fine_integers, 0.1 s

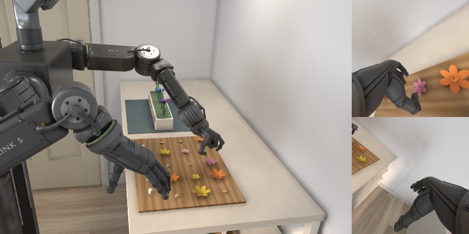R 360 -441 286, 0 0 -100, 100 0 0, 81, tips 13 -10 103, 18 89 104, 3 90 105, -11 90 102, -24 88 86. L 613 58 51, -1 1 -100, -88 -47 0, 30, tips 12 -10 91, 13 -69 92, 5 -36 62, -8 -34 56, -18 -33 50. Base. Camera 376 -924 661, 9 90 -42, 100 -8 4
36016,-44094,28580,-22196,-22197,2,8060,1253,-1035,10329,1775,8898,10427,330,8962,10528,-1055,8989,10218,-2367,8784,8576,61348,5788,5110,-26941,16103,138,3037,1245,-970,9091,1283,-6887,9165,542,-3646,6238,-798,-3365,5557,-1789,-3303,5005,0,0,0

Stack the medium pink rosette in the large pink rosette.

36008,-44060,28594,-22198,-22208,7,8060,1252,-1034,10329,1776,8898,10428,330,8961,10529,-1056,8989,10218,-2368,8783,8577,61495,5615,4811,-26920,16114,74,3043,1241,-966,9088,1267,-6847,9161,543,-3647,6248,-799,-3365,5562,-1762,-3263,4967,3,-3,-2
